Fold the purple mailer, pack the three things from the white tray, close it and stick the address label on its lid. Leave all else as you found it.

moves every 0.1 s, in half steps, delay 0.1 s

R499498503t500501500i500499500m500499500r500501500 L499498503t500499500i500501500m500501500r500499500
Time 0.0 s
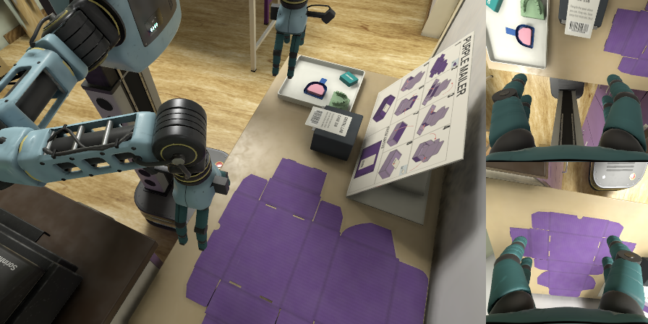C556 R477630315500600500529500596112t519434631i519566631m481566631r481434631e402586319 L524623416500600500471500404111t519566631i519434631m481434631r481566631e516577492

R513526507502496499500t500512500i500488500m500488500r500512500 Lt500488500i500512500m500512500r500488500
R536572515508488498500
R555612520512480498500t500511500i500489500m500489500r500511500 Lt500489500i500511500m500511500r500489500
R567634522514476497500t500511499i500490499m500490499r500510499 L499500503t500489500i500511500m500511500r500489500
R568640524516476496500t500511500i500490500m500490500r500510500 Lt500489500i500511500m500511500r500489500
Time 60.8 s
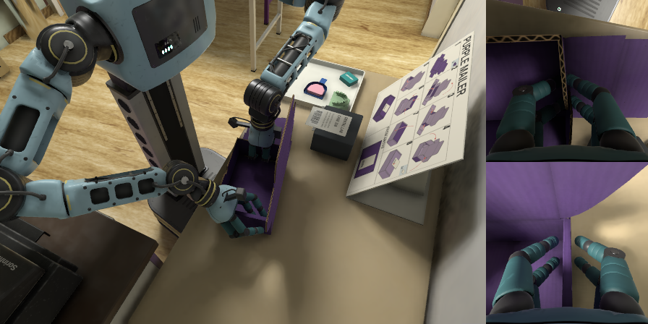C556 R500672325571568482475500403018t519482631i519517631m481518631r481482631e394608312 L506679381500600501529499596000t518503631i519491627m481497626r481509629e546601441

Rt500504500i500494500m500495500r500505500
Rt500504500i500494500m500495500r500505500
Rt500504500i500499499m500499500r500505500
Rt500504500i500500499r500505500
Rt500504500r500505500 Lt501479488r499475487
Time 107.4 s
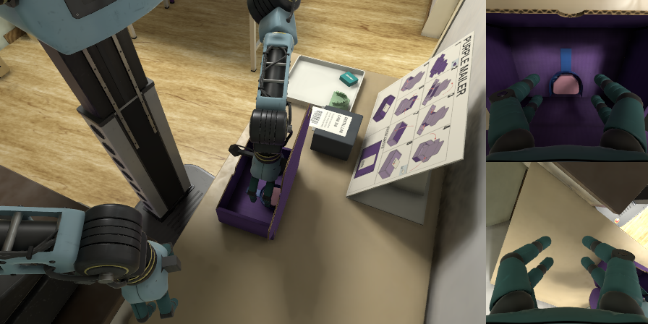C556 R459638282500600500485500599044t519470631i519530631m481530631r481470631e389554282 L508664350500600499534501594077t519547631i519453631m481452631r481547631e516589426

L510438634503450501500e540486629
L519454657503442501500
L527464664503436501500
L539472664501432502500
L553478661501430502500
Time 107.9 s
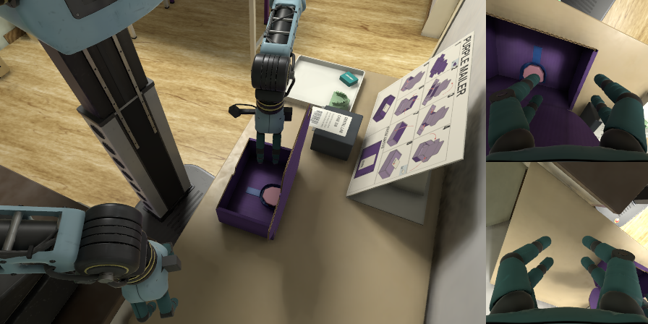C556 R459638282500600500485500599044t519470631i519530631m481530631r481470631e389554282 L511652377500600499499501600077t519547631i519453631m481452631r481547631e522585455

L566486656503428501500
L581494650502428499500
L594502640502426499500
L608510628502428499500
L620516617502428499500
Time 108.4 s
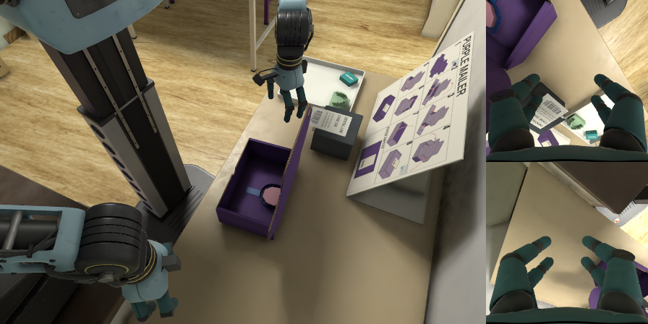C556 R459638282500600500485500599044t519470631i519530631m481530631r481470631e389554282 L526651407500600500451500587077t519547631i519453631m481452631r481547631e520571481

L629526604502430499500
L637532591500434500500
L640538578500438500500
L638540567499442498500e511516475
L613536551501452497500
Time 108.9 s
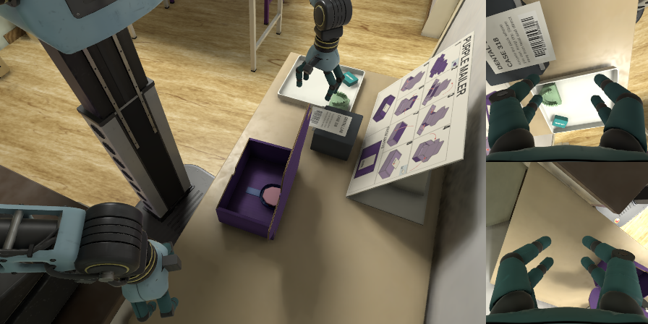C556 R460638282500600500485500599044t519470631i519530631m481530631r481470631e389554282 L553657426499600500417499556077t519547631i519453631m481452631r481547631e519567484

L578524534501468497500
L539514517501482497500
hold
hold
L500498500
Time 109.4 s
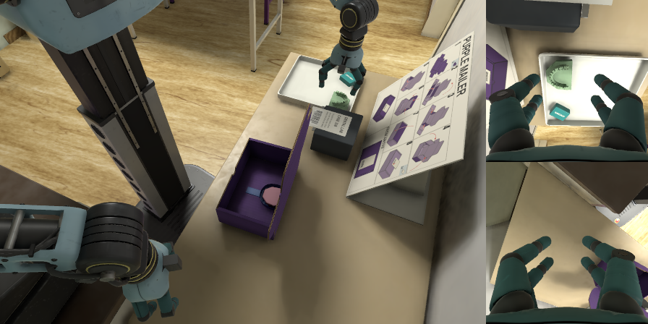C556 R460638282500600500485500599044t519470631i519530631m481530631r481470631e389554282 L566661431500600500408500539077t519547631i519453631m481452631r481547631e520569481

hold
hold
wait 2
L496500497
hold
hold
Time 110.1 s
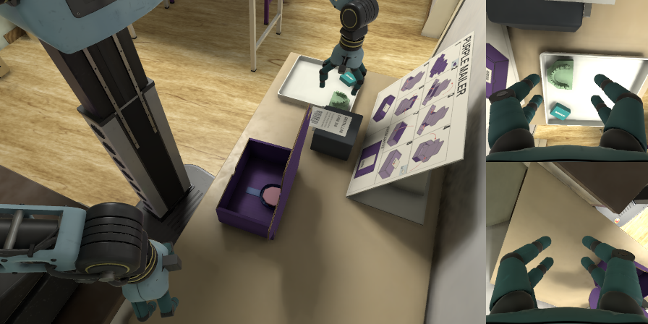C556 R460638282500600500485500599044t519470631i519530631m481530631r481470631e389554282 L566661431500600500408500539077t519547631i519453631m481452631r481547631e520569481

hold
L498498501
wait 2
L504530503500502500500t500496500i500504500m500505500r500496500
L511560503
L511578503t500499500i500502500m500501500r500499500
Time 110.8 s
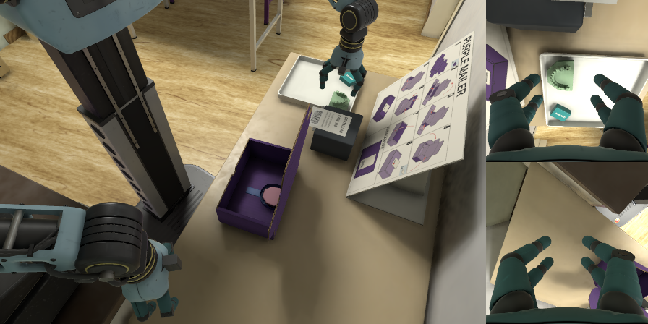C556 R459638282500600500485500599044t519470631i519530631m481530631r481470631e389554282 L567665431500600500408500540073t519544631i519455631m481455631r481545631e520572479

L506574503t500495500i500508500m500506500r500493500
L502552503t500499500i500501500m500501500r500499500
Lt500496500i500506500m500506500r500494500
L490510506t500501500i500498500m500499500r500501500
L482502508m500499500
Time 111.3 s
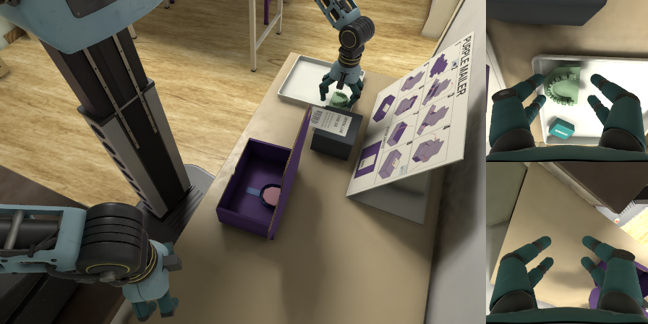C556 R460638282500600500485500599044t519470631i519530631m481530631r481470631e389554282 L568675431500600500408500540065t519541631i519460631m481459631r481541631e520577474

L476500511
L478500510
hold
hold
L503498498
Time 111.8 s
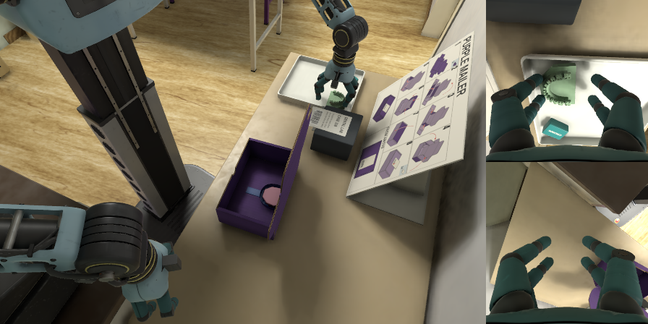C556 R460638282500600500485500599044t519470631i519530631m481530631r481470631e389554282 L564675433500600500408500540069t519542631i519457631m481457631r481542631e519576477

L512498493
L512502493
L507506496
L502514499
L500520500
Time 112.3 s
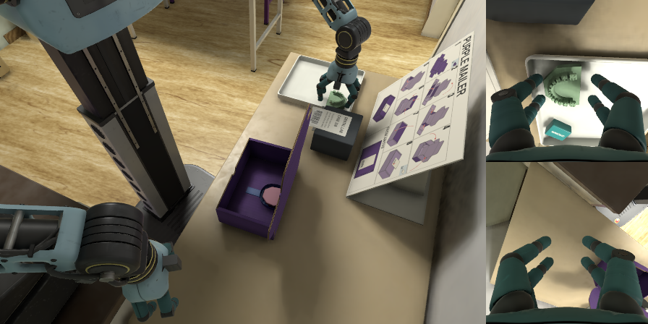C556 R460638282500600500485500599044t519470631i519530631m481530631r481470631e389554282 L566676432500600500408500540069t519542631i519457631m481457631r481542631e519578475

L498516501
hold
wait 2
L498500501
hold
L502500499t500495500i500505500m500505500r500495500
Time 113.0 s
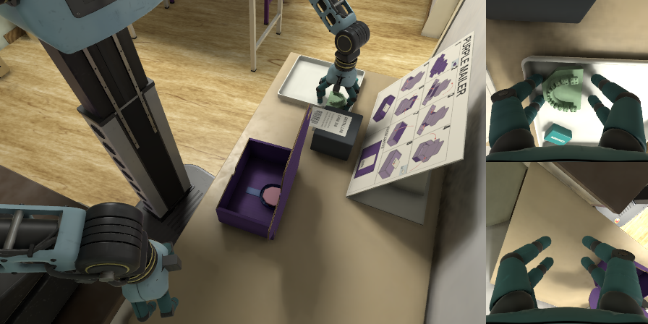C556 R460638282500600500485500599044t519470631i519530631m481530631r481470631e389554282 L566678432500600500408500540069t519542631i519457631m481457631r481542631e519579473

L506498494
L508498493t500495500i500505500
Lt500495500i500505500m500505500r500495500
Lt500495500i500505500m500505500r500495500
Lt500495500i500505500m500505500r500495500
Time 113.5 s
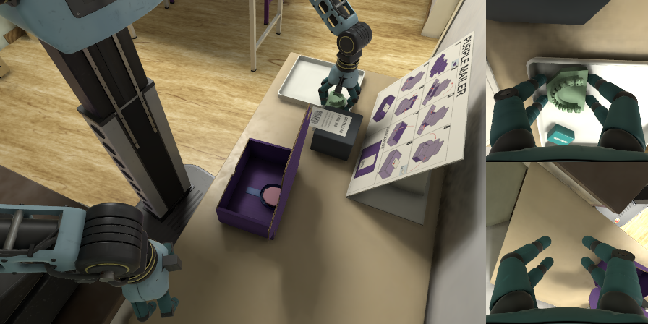C556 R460638282500600500485500599044t519470631i519530631m481530631r481470631e389554282 L568678431500600500408500540055t519535631i519464631m481463631r481536631e520579472

Lt500495500i500505500m500501500r500495500
Lt500501500i500505500r500500499
Lt500499500i500501500r500499500
Lt500495499i500508499m500510499r500492499
Lt500488498i500514497m500517497r500483497
Lt500485497i500520495m500522495r500478495
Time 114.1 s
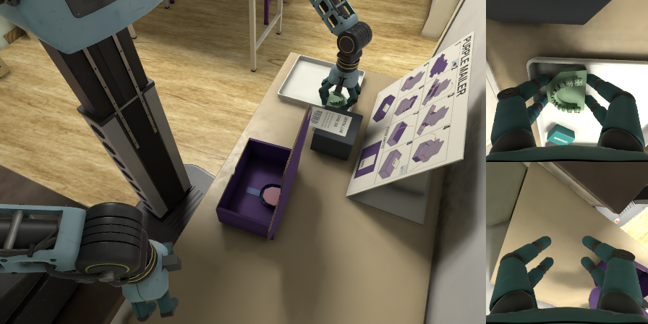C556 R460638282500600500485500599044t519470631i519530631m481530631r481470631e389554282 L568678431500600500408500540048t519533631i519468631m481464631r481534631e520580472

hold
Lm500522495
L498494501
L498470501m500521496
L496442500500504500500
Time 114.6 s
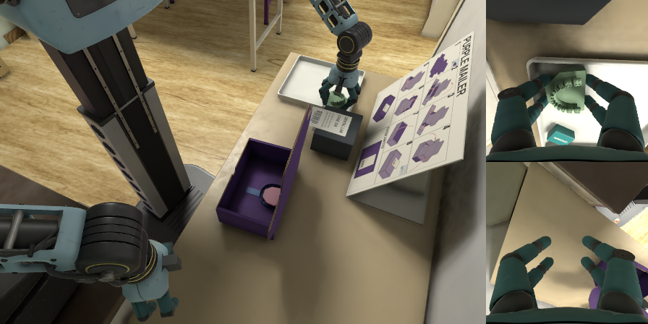C556 R460638282500600500485500599044t519470631i519530631m481530631r481470631e389554282 L568677431500600500408500540045t519531631i519469631m481465631r481533631e520579473

L482416492500526500500
L463404482500552500500
L446410473500576500500
L433424466501590502500
L426438461501598502500
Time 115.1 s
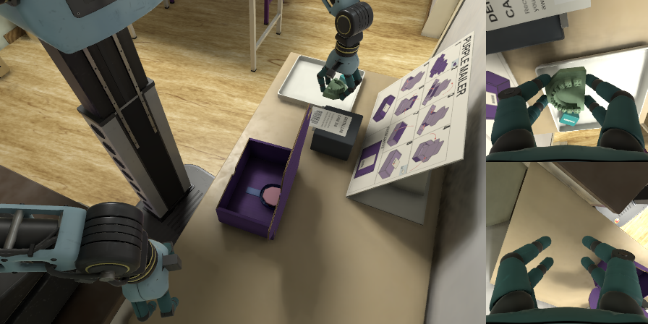C556 R460638282500600500485500599044t519470631i519530631m481530631r481470631e389554282 L561661427501600500427500569045t519531631i519469631m481465631r481533631e520569481

L421448457501602502500
L417456454501604502500e505478509
L414464452499604503500
L413470450499604503500
L413476446498604501500
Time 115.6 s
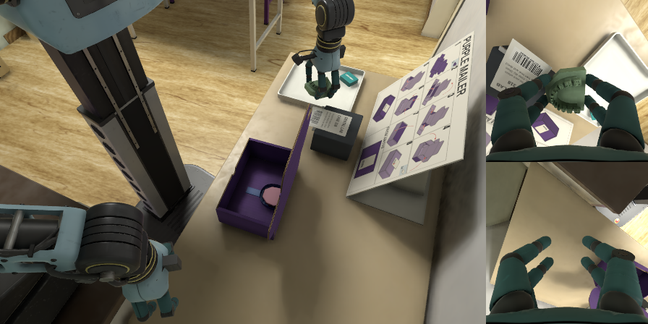C556 R460638282500600500485500599044t519470631i519530631m481530631r481470631e389554282 L545652418500600500490500599045t519531631i519469631m481465631r481533631e521565483

L412482441500604500500
L412486437500604500500
L415492433500602500500
L417496429501602502500
L423500424501602502500
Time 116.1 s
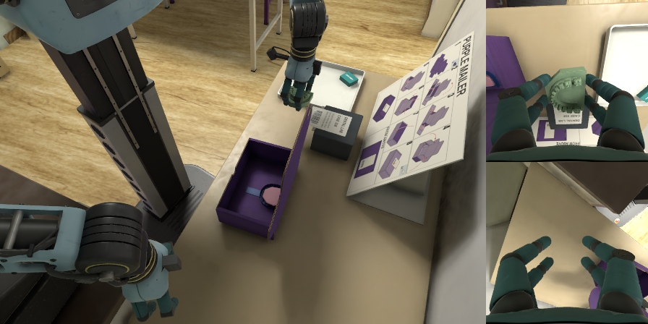C556 R460638282500600500485500599044t519470631i519530631m481530631r481470631e389554282 L528650405500600500558500581045t519531631i519469631m481465631r481533631e522571478

L427504417498602501500
L433508412498602501500
L439512406498602501500
L447516401500602500500
L453518396500600500500e509528388
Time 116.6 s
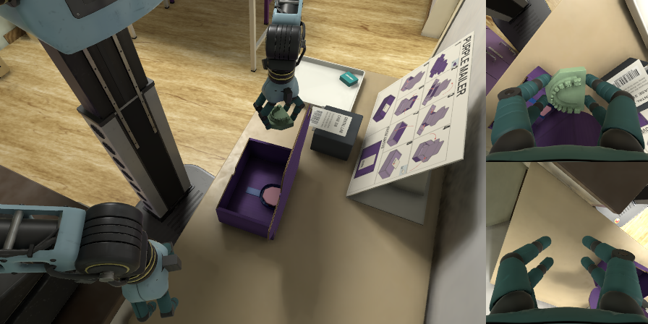C556 R460638282500600500485500599044t519470631i519530631m481530631r481470631e389554282 L515652387500600500597500523045t519531631i519469631m481465631r481533631e524580461

L463520392498598501500
L469520396497592499500
L478514423497568499500
L485508453497542499500
L494502481
